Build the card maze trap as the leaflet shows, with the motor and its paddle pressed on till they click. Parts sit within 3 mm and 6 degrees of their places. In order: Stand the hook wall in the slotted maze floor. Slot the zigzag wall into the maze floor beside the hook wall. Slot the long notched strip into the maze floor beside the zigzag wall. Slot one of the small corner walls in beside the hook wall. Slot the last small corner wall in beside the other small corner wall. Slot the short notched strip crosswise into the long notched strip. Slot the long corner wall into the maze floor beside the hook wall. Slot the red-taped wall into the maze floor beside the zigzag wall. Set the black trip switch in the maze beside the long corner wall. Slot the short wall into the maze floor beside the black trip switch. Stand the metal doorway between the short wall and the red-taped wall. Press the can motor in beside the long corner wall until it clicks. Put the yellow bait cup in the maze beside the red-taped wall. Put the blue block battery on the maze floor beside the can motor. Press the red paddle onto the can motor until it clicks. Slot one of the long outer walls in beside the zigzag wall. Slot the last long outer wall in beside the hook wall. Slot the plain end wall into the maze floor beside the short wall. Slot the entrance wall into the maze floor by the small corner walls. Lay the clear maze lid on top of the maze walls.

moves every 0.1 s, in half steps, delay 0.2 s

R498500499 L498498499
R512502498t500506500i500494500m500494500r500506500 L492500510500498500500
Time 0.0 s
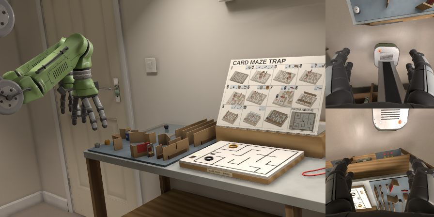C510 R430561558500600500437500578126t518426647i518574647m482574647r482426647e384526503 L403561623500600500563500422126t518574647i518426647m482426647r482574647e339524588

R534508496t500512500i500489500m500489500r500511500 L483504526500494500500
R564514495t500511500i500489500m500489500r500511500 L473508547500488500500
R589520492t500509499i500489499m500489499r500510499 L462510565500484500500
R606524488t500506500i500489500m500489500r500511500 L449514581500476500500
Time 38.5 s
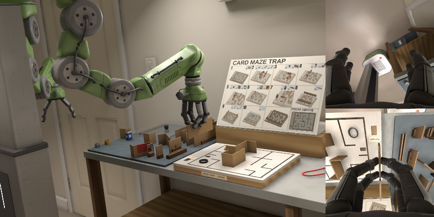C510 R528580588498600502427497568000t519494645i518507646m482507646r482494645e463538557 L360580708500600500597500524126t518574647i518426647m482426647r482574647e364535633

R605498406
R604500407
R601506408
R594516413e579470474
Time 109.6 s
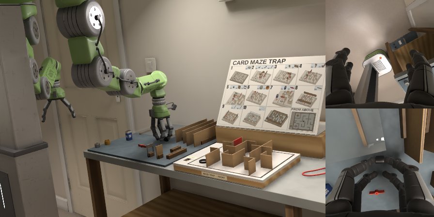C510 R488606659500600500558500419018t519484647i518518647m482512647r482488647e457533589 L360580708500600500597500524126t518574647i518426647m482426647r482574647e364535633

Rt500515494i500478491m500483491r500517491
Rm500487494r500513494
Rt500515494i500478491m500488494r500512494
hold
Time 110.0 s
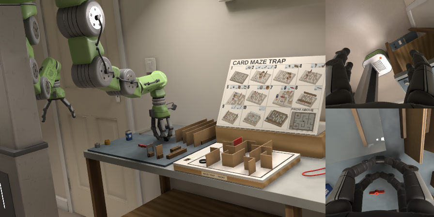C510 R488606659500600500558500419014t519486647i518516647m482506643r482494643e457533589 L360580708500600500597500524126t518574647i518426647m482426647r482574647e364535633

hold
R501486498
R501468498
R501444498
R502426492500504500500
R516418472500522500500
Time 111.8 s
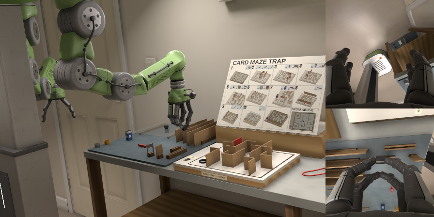C510 R512585619500600501418500443014t519486647i518516647m482506643r482494643e457535565 L360580708500600500597500524126t518574647i518426647m482426647r482574647e364536633

R542500423498594499500
R545500417500594500500
R550502413500594500500
R555512407498588499500
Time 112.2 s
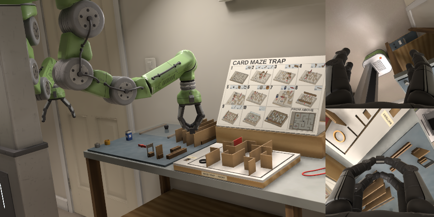C510 R521585603500600500400500509014t519486647i518516647m482506643r482494643e459538560 L360580708500600500597500524126t518574647i518426647m482426647r482574647e364536633

R553524408497578501500
R533546438498552499500
R512562475498522499500
R499556497
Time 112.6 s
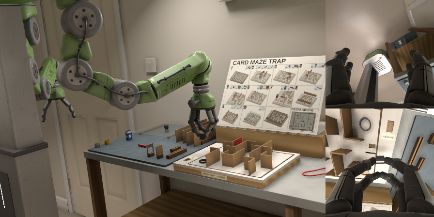C510 R532589584499600500423499564014t519486647i518516647m482506643r482494643e462542556 L360580708500600500597500524126t518574647i518426647m482426647r482574647e364536633

R497538501
R497518501
R498504499501500498500
hold
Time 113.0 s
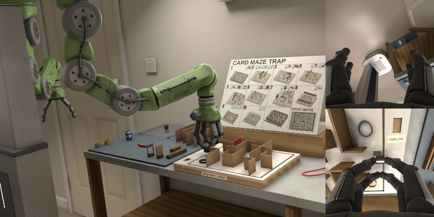C510 R533600583499600499426500567014t519486647i518516647m482506643r482494643e462546556 L360580708500600500597500524126t518574647i518426647m482426647r482574647e364536633

hold
hold
hold
hold
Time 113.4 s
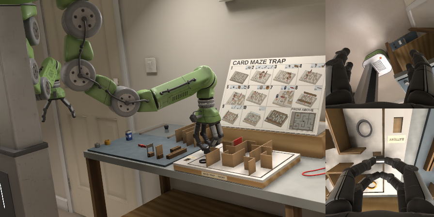C510 R533600583500600500426500568014t519486647i518516647m482506643r482494643e461546556 L360580708500600500597500524126t518574647i518426647m482426647r482574647e364536633

R497498501
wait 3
R500500496
R501502491501500498500
R498502487
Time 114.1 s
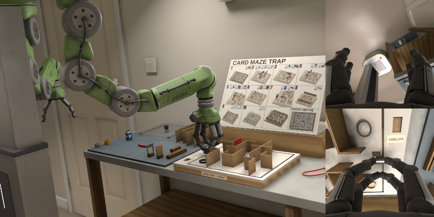C510 R533600583500600500426500567014t519486647i518516647m482506643r482494643e461546556 L360580708500600500597500524126t518574647i518426647m482426647r482574647e364536633

R498502487501500498500
R498500487499498497500
R499502490
R500504493501500498500
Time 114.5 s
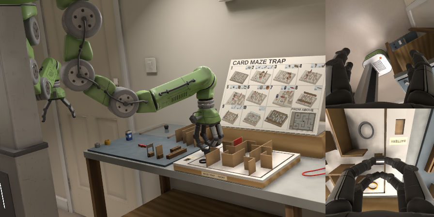C510 R533600581501600500426501567014t519486647i518516647m482506643r482494643e460546555 L360580708500600500597500524126t518574647i518426647m482426647r482574647e364536633

R499504497
R499504497
R500506500
R498506499
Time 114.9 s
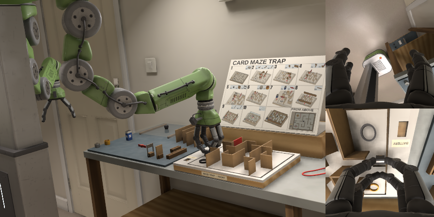C510 R533601580502600500426501567014t519486647i518516647m482506643r482494643e459547554 L360580708500600500597500524126t518574647i518426647m482426647r482574647e364536633

R498506499
R499506497
R499506497
R498504499
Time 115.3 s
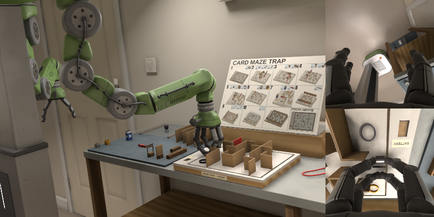C510 R533603580502600500426501567014t519486647i518516647m482506643r482494643e459547554 L360580708500600500597500524126t518574647i518426647m482426647r482574647e364536633

hold
hold
hold
Rt500508497i500489496m500494497r500506497
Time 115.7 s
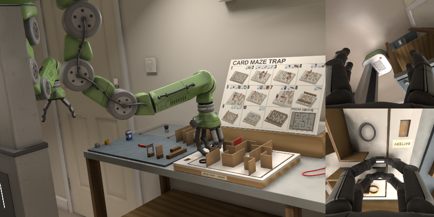C510 R533603580502600500426501567019t519484647i518518647m482508644r482492644e459548554 L360580708500600500597500524126t518574647i518426647m482426647r482574647e364536633

Rt500501500i500499500m500499500r500501500
Rt500499500i500501500m500501500r500499500
Rt500498500i500501500m500502500r500498500
Rt500498500i500502500m500502500r500498500
Rt500498500i500502500m500503500r500497500
Rt500492499i500508499m500512501r500489501
Ri500507500m500514502r500486502
Ri500504500m500512502r500487502
Rt500498500m500507501
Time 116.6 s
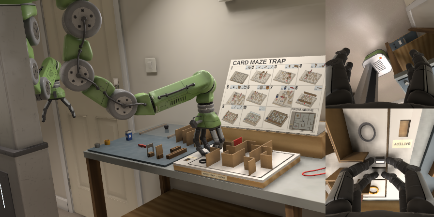C510 R533603580502600500426501567030t519478647i518524646m482516645r482484645e459548554 L360580708500600500597500524126t518574647i518426647m482426647r482574647e364536633

Rm500504501r500496501
hold
hold
Rr500499500
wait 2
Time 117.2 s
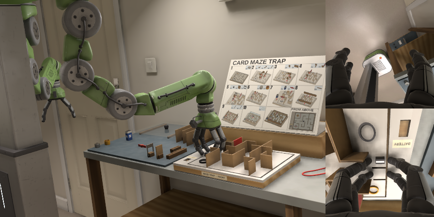C510 R533603580502600500426501567033t519475647i518525647m482524647r482476646e459548554 L360580708500600500597500524126t518574647i518426647m482426647r482574647e364536633

R499486497
R499464497
R494440506
R485422519
R465432545
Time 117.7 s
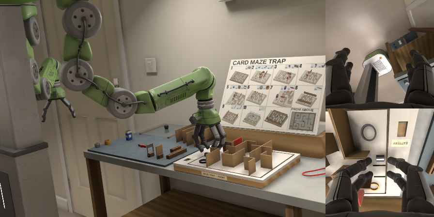C510 R533597581502600501426501567033t519475647i518525647m482524647r482476646e459546555 L360580708500600500597500524126t518574647i518426647m482426647r482574647e364536633

R445460577499500502500e484480516 Le500502500
R427484594
R419496597
R408500583501502503500
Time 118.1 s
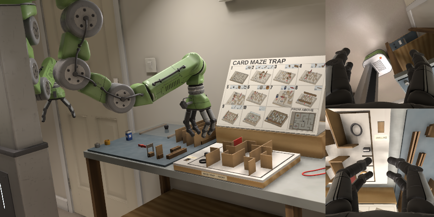C510 R520587597502600500426502567033t519475647i518525647m482524647r482475646e456542557 L360580708500600500597500524126t518574647i518426647m482426647r482574647e364536633

R396500560
R391504530
R394512499502500504500
R417524485
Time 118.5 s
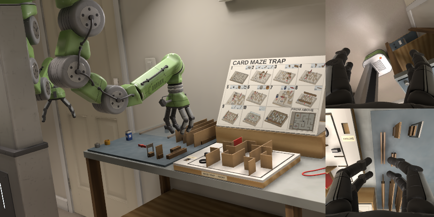C510 R502587608502600500427502568033t519475647i518525647m482524647r482475646e447544556 L360580708500600500597500523126t518574647i518426647m482426647r482574647e364536633

R452538487
R481536494
R495518497
R498504499
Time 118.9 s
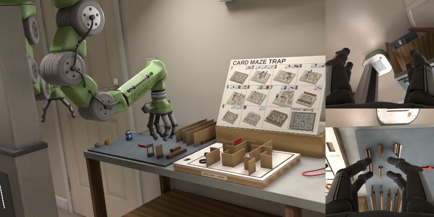C510 R490593606501600500427500568033t519475647i518525647m482524647r482475646e440548550 L360580708500600500597500524126t518574647i518426647m482426647r482574647e364536633

hold
hold
hold
hold
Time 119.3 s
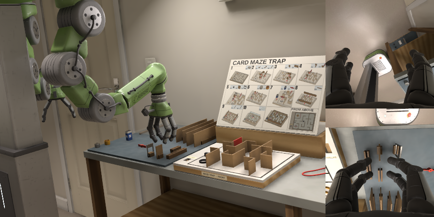C510 R490594606500600500427500568033t519475647i518525647m482524647r482475646e440548549 L360580708500600500597500524126t518574647i518426647m482426647r482574647e364536633

R501514498t500503500i500497500m500497500r500502500
R501526498499500502500t500505500i500495500m500495500r500505500
R499528497t500505500i500495500
R498522496t500504500i500495500m500496500r500505500
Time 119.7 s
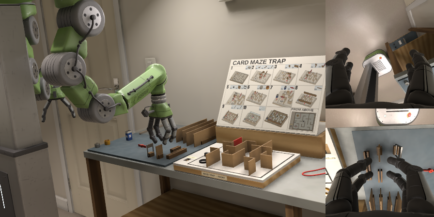C510 R490597606500600500427500568029t519478647i518523647m482522647r482477646e440549550 L360580708500600500597500524126t518574647i518426647m482426647r482574647e364536633

Rt500503499i500495499m500496499r500504499
R499502497t500507498i500489497m500489497r500510497
Rt500501500i500499500m500499500r500501500
Rt500499501i500502501m500502501
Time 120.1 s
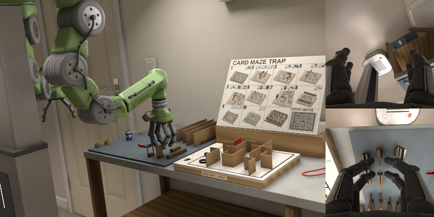C510 R490600606499600500427500568013t519485645i518514645m482514645r482485645e440550549 L360580708500600500597500524126t518574647i518426647m482426647r482574647e364536633

Rt500499502i500501502m500501502r500499502
Rt500504501i500496501m500497501r500503501
Rt500505500i500495500
Rt500506500i500494500m500494500r500505500
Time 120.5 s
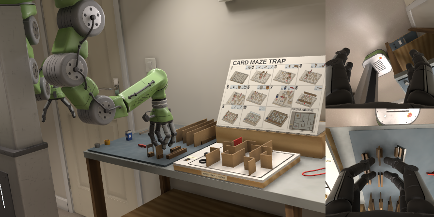C510 R490600606499600500427500568012t519486647i518514647m482514647r482485647e440550549 L360580708500600500597500524126t518574647i518426647m482426647r482574647e364536633

Rt500506500i500494500m500494500r500505500
Rt500505500i500494500m500494500r500505500
Rt500506500i500494500m500494500r500505500
Rt500501499i500499499r500505499
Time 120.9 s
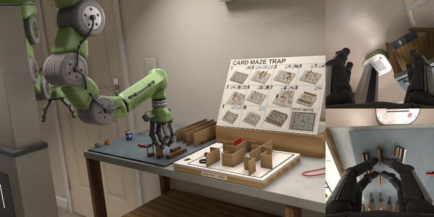C510 R490600606499600500427500568002t519491647i518509648m482508647r482491647e440550549 L360580708500600500597500524126t518574647i518426647m482426647r482574647e364536633

R499500497t500507496i500490495m500492496r500508496
Rt500518490i500472484m500476485r500524486
Rt500528482i500460472m500463472r500536474
Rt500531480i500457467m500461468r500539470
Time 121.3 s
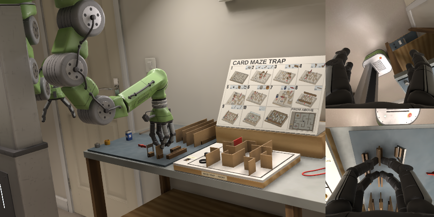C510 R490600606499600500427500568000t519493646i518507647m482504646r482494645e440550549 L360580708500600500597500524126t518574647i518426647m482426647r482574647e364536633

hold
Rm500462470
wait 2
R501484498
R499466497
